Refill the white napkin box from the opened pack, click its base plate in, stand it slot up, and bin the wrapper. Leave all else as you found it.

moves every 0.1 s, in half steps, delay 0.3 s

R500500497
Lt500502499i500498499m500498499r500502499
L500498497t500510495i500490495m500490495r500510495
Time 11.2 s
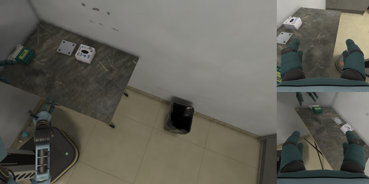C569 R384752320464548580579469553112t519434631i519566631m481566631r481434631e397754205 L319769381586550494491504401112t519566631i519434631m481434631r481566631e260752309

L500498497t500520489i500480489m500480489r500520489
Lt500524484i500475484m500475484r500525484
Lt500519486i500480485m500480485r500520485
Li500488490m500488490r500512490
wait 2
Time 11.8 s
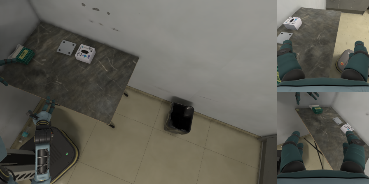C569 R384752320464548580579469553112t519434631i519566631m481566631r481434631e397754205 L319769381586550494491504401112t519587619i519414620m481414620r481586620e260752309

hold
Rt500498499i500503499m500503499r500497499
Rt500490495i500511495m500511495r500489495
Rt500480489i500520489m500520489r500480489
Rt500476484i500524484m500524484r500476484
Rt500481486i500520485m500520485r500480485
hold
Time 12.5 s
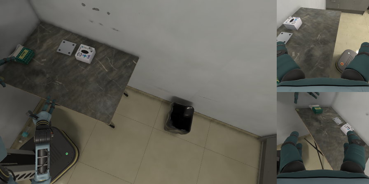C569 R384752320464548580579469553112t519429629i519571629m481571629r481429629e397754205 L319769381586550494491504401112t519594613i519407614m481407614r481593614e260752309

hold
hold
hold
B503499501
B512495504
B523489509
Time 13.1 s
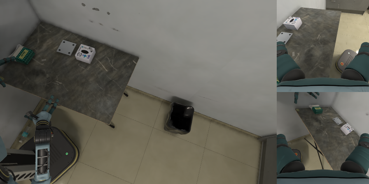C569 R384752320464548580579469553112t519407614i519592614m481592614r481408614e397754205 L319769381586550494491504401112t519594613i519407614m481407614r481593614e260752309

B534484513
B543481516
R509502502 B551478519
B556475521
B559474522
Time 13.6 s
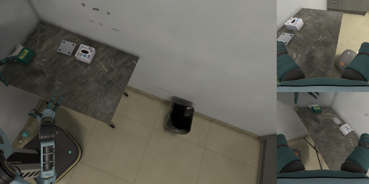C569 R390752324463548580577469555112t519407614i519593614m481593614r481407614e408754210 L324769383586550496493505400112t519594613i519407614m481407614r481593614e268752311

B559475522
B556476521
B551477519
B545480517
B536484514
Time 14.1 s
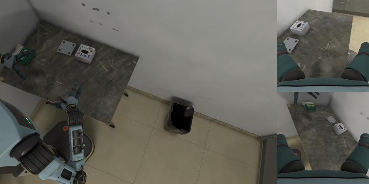C569 R417752342456548576573469561112t519407614i519593614m481593614r481407614e442754229 L346769396586551503501504400112t519594613i519407614m481407614r481593614e295752319

B526489510
B514494505
hold
hold
hold
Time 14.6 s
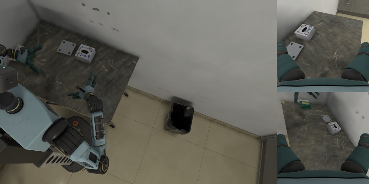C569 R435752357452547574569469565112t519407614i519593614m481593614r481407614e467754245 L361769406586551508507504400112t519594613i519407614m481407614r481593614e314752325

R502500501
hold
hold
hold
hold
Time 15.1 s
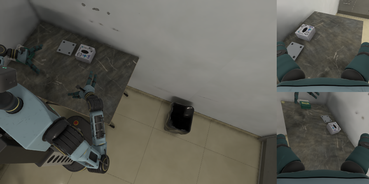C569 R435752357452548574569469565112t519407614i519593614m481593614r481407614e468754245 L361769406586550508507505400112t519594613i519407614m481407614r481593614e315752326

hold
R501508498e500508500 L501508498e500508500
R501522498e500522500 L501522498e500522500
R501542498e498538499 L501540498e500538500
R498556499e498548496 L498556499e501548498
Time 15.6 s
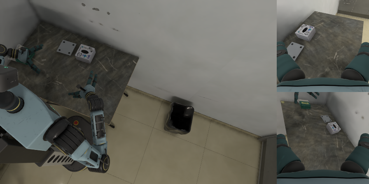C569 R435752357452548573569469565112t519407614i519593614m481593614r481407614e468754246 L361769406586550508507504400112t519594613i519407614m481407614r481593614e315752326

R498562499e498550496 L498560499e503552500
R501558498e500550497 L500558500e503552500
R501552498e500550500 L501550498e500550500
R501548498e502550501 L501548498e500550500
R500546497e502552501 L500544497e498550499
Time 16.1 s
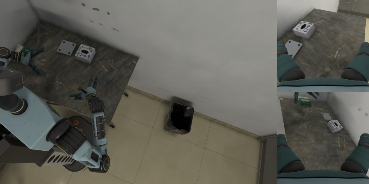C569 R435761357452548573569469565112t519407614i519593614m481593614r481407614e467761245 L361778406586550508507504400112t519594613i519407614m481407614r481593614e315760326

R500536497e502554507 L500536497e496550502
L501520498e496534502
R500508500 Le499516502
hold
hold
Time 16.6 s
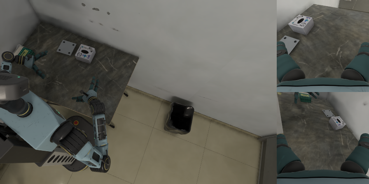C569 R435772357452548573569469565112t519407614i519593614m481593614r481407614e467772245 L361789406586550508507504400112t519594613i519407614m481407614r481593614e315771326

hold
hold
R510502501497506500500 L495502506497496510500t500487509i500513509m500513509r500487509
R522506502495512503500 L490504515492490522500
R536510507491520505500 L483504527488480539500t500487508i500513508m500513508r500487508
R548516508489526507500 L476506535483472551500t500490506i500511506m500511506r500489506
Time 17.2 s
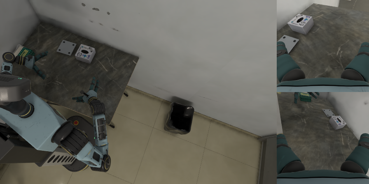C569 R435773357452548573569469565112t519407614i519593614m481593614r481407614e467775246 L361790406586550508507504400112t519594613i519407614m481407614r481593614e315773326

R553518508486530507500 L467518540483466558500t500490506i500509506m500509506r500491506
R557520506485534508500 L460534542484462560500t500487508i500513508m500513508r500487508
R557518503485534508500 L454542543489460561500t500488506i500512507m500512507r500488507
R558518502488534508500 L450544542491458558500t500488503i500513504m500513504r500487504
R557518500488534508500 L446536541494456557500t500489501i500513502m500513502r500487502
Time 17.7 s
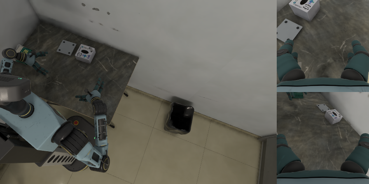C569 R443775359461551577579476557112t519407614i519593614m481593614r481407614e466775245 L357792412566574513521498402112t519576625i519423625m481423625r481577625e309770332

R558518499488534508500 L444526539497454557500t500488500i500513500m500513500r500487500
R557516498490534509500 L442510538502452557500t500488500i500512500m500512500r500488500
R558518493490534509500 L442498538505450556500t500488500i500512500m500512500r500488500
R557518490490534509500 L443482534509450555500t500488500i500512500m500512500r500488500
R557518490491534508500 L446472531511450553500t500488500i500512500m500512500r500488500
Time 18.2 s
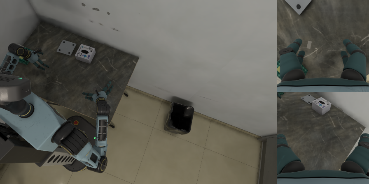C569 R456780360477557579592487537112t519407614i519593614m481593614r481407614e462776245 L345801422523595521550507414099t519557631i519442631m481442631r481558631e304766341

R556516489491534508500 L448468525515450551500t500495500i500511500m500511500r500489500
R554516488491534508500 L451470522517450551500t500495500i500505500m500505500r500495500
R547514487494530508500 L456482518522450549500i500505500m500505500r500495500
R536510488495524506500 L463492513523452548500t500492499i500509499m500509499r500491499
R520506491 L471500507522458539500t500499500i500501500m500501500r500499500
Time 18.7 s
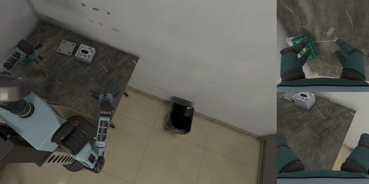C569 R469784358492561579599496513112t519407614i519593614m481593614r481407614e458778245 L332798430475593527570536438065t519540631i519458631m481458631r481542631e303764353

R509502495 L479498503518468531500i500501500m500501500r500499500
L487498500513482519500i500498500m500498500r500502500
hold
Li500499500m500499500r500501500
hold
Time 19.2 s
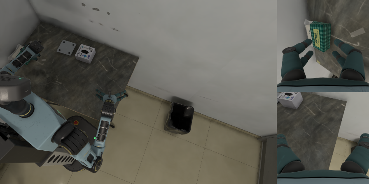C569 R476786357502564577600500498112t519407614i519593614m481593614r481407614e455778246 L323796433439575525569566470056t519536631i519464631m481464631r481536631e307763362

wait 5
R498498496 L501498496
hold
hold
hold
L489514501t500495500i500505500m500505500r500495500
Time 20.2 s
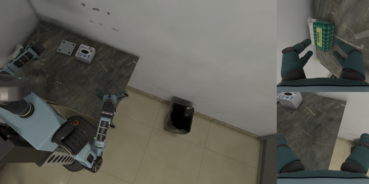C569 R476786357502564577600500498112t519407614i519593614m481593614r481407614e455778246 L322796433435572525567569474058t519537631i519463631m481463631r481537631e307763362

L476530506500502500500
L465546510t500495500i500505500m500505500r500495500
L461554512t500495500i500505500m500505500r500495500
L468552510t500495500i500505500m500505500r500495500
L479546506t500495500i500505500m500505500r500495500e497500495
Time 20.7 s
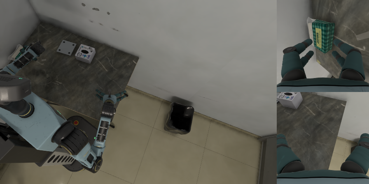C569 R476786356502564577600500498112t519407614i519593614m481593614r481407614e455778246 L320799434435572525567569474050t519533631i519467631m481467631r481533631e307763362

L489534501t500495500i500505500m500505500r500495500
L496524499t500495500i500505500m500505500r500495500
Lt500495500i500505500m500505500r500495500
L503502497t500495500i500505500m500505500r500495500
L504496495t500495500i500505500m500505500r500495500
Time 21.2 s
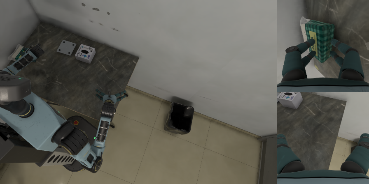C569 R476786356502564577600500498112t519407614i519593614m481593614r481407614e455778246 L315809436435572525567570474037t519526631i519473631m481473631r481527631e306764360

L505494497t500495500i500505500m500505500r500495500
L504492495t500495500i500505500m500505500r500495500
L504492498t500495500i500505500m500505500r500495500
L503492497t500495500i500505500m500505500r500495500
L503492497t500495500i500505500m500505500r500495500
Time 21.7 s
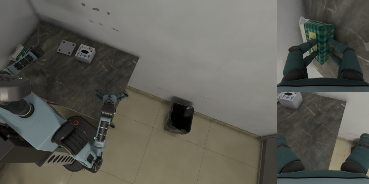C569 R476786356502564577600500498112t519407614i519593614m481593614r481407614e455778246 L315810435435572526567570474023t519519631i519479631m481479631r481520631e306764359

L503494497t500495500i500505500m500505500r500495500
L503494497t500495500i500505500m500505500r500495500
Lt500495500i500505500m500505500r500495500
L501494498t500494500i500506500m500506500r500495500
L503492497t500494500i500506500m500506500r500495500
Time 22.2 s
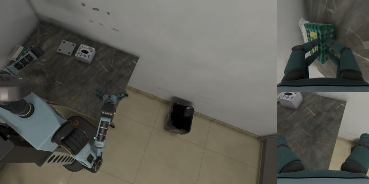C569 R476786356502564577600500498112t519407614i519593614m481593614r481407614e455778246 L316809435435572525567569474009t519511631i519486631m481486631r481513631e306764359

L504486495t500494500i500506500m500506500r500495500
L504480495t500494500i500506500m500506500r500495500
L503474497t500494499i500508499m500506500r500494500
L501474498t500497498i500505498m500508499r500493499
L500476497t500490495i500513494m500511495r500490495
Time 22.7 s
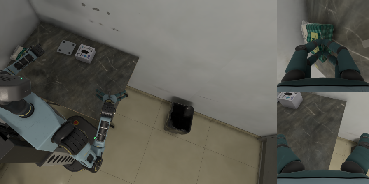C569 R476786356502564577600500498112t519407614i519593614m481593614r481407614e455778246 L316807435435572525567569474000t519506632i519490633m481492632r481508632e306764360

L500484497t500481490i500527485m500526485r500475486
Lt500472483i500538474m500537473r500464474
Lt500470480i500542469m500540468r500460469
Li500541469
hold
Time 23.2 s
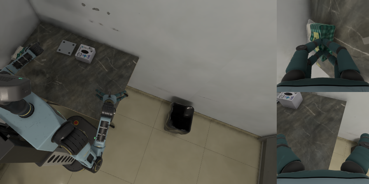C569 R476786356502564577600500498112t519407614i519593614m481593614r481407614e455778246 L317803435436572525567569474000t519505633i519491633m481493633r481508633e306763360

hold
hold
hold
hold
hold
hold
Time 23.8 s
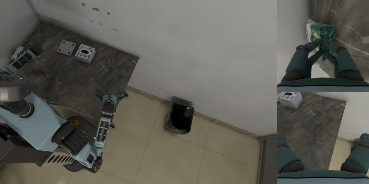C569 R476786356502564577600500498112t519407614i519593614m481593614r481407614e455778246 L317803434436572525567569473000t518505632i519491633m481492633r481507633e306763360

L498498499500500500500
hold
L501498498
hold
hold
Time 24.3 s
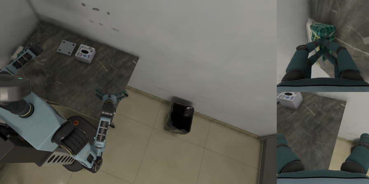C569 R476786356502564577600500498112t519407614i519593614m481593614r481407614e455778246 L316803435435572525567569473000t518505632i519491633m481492633r481507632e306763360

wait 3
L504498483500504497500
L510498466498508496500
L517496442496516492500
L523496425493520489500e467488439
L526496415493522486500e467486433
L532496415492518485500e474488434
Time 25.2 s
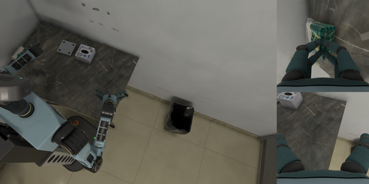C569 R476786356502564576600500498112t519407614i519593614m481593614r481407614e455778246 L318803432437573527567568471000t518505632i519491633m481492633r481507632e305763358

L543498424491504482500e494504454
L555498434491492482500
R501500498 L564498452492482485500
L571498465495482488500e518510541
L573498472495484491500e483460595
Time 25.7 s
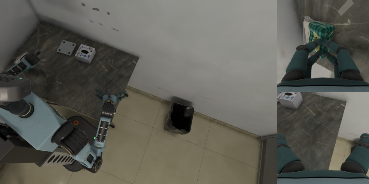C569 R476786356502564577600500498112t519407614i519593614m481593614r481407614e455778246 L324802416448580530569560460000t518505632i519491633m481492633r481507632e299761345

L575496469497488495500e471422632
L568488468495492496500e478410635
L553468471497494495500e491412614
L535450480496496492500e491420583
L516436487495498491500e484422554
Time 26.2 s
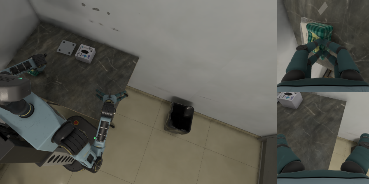C569 R476786356502564577600500498112t519407614i519593614m481593614r481407614e455778246 L341802407453585522578552466000t518504632i519491633m481492633r481507633e300759357

L501432496493500489500e478420533
L494430501493500489500e474430515
L493434502493500489500e479448503
L494444501495500491500e485472493
L498460499496500489500e489492485
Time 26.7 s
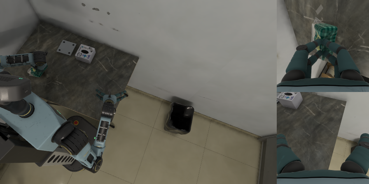C569 R476786356502564577600500498112t519407614i519593614m481593614r481407614e455778246 L346791404458589518582546466000t518504632i519491633m481492633r481507633e297741374

L507474495493500481500e489502478
L516484493489500475500e486508476
L522490489486500470500e487512471
L523492488486498467500e489512470
L523492488487498466500e488512467
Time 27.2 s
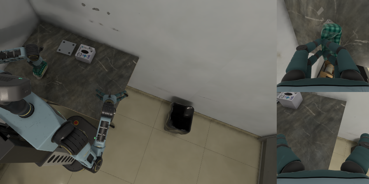C569 R476786356502564577600500498112t519407614i519593614m481593614r481407614e455778246 L347781404468594514586535463000t518504632i519491633m481493633r481507633e293735372

L523492488487500466500e488514467
L523492488486500467500
L523492488489500470500
L526492488489500475500
L531490484494500482500
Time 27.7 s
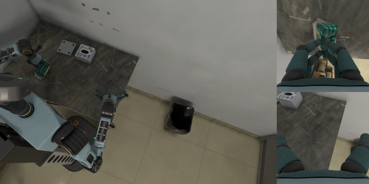C569 R476786356502564577600500498112t519407614i519593614m481593614r481407614e455778246 L352780402492600504592509461000t518504632i519491633m481493633r481508633e290738366

L544484479496500489500
L559478473
L570472469500500500500
L572470469500500503500
L574470468501500506500
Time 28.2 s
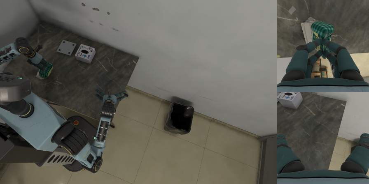C569 R476786356502564577600500498112t519407614i519593614m481593614r481407614e455779246 L360778398506600498592493461000t518504632i519491633m481493633r481508633e291741364

L572470466502500507500
L569470467502500507500
L558476470502498504500
L538484479
hold
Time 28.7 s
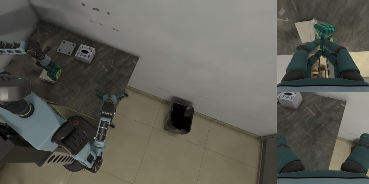C569 R476786356502564576600500498112t519407614i519593614m481593614r481407614e455779246 L376772392503600499592497461000t518504632i519491633m481493633r481508633e297719383

L504498495
hold
hold
hold
L501498498
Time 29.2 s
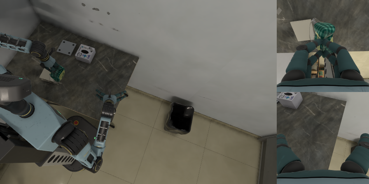C569 R476786356502564577600500498112t519407614i519593614m481593614r481407614e455779246 L382769389501600500592499461000t518504632i519491633m481493633r481508633e307696390

hold
hold
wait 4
L487492518503506503500
L473486542506514505500
L454478574511524509500
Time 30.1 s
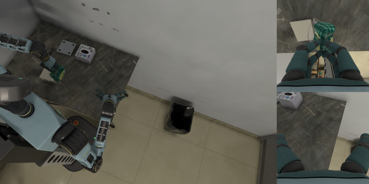C569 R476786356502564577600500498112t519407614i519593614m481593614r481407614e455779246 L382769389502600499592498461000t518504632i519491633m481493633r481508633e307696390

L440476601515532510500
L430484616518536513500
L426496620520538514500
L425506622520538517500e484586482
L425512622520538517500e485564480
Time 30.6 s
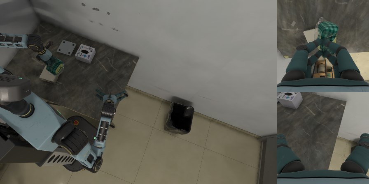C569 R476786356502564577600500498112t519407614i519593614m481593614r481407614e455778246 L374766403498600506586505448000t518504632i519491633m481493633r481508633e301704387

L423516624520538517500e491548482
L425520622520538517500e494540485
L425524622521538515500e495526488
L426532620521538515500
L426538620521538515500
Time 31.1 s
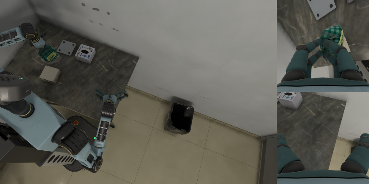C569 R476786356502564577600500498112t519407614i519593614m481593614r481407614e455779246 L358768430492598520567520428000t518504632i519491633m481493633r481507632e297722382

L427542616521536515500
L433550608520534514500
L439558598518532513500
L450566586515528510500e515422528
L451566574514524509500e535392542
